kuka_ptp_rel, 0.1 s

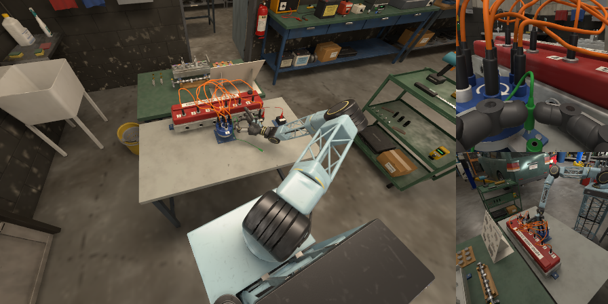R joints 70 83 36 92 -107 -54 105, 763 -281 116, 83 56 -3, 56 -83 0, 5, tips 0 -17 158, 30 116 164, 0 11 161, -30 119 162. Torso joints 630. Base. Camera 7 170 972, 52 -27 -81, -45 -89 0

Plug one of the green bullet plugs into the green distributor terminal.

PTP_REL {A1 -0.01, A2 -0.05, A3 0.00, A4 0.00, A5 0.02, A6 -0.01, A7 0.06}
GRIP(0.0)
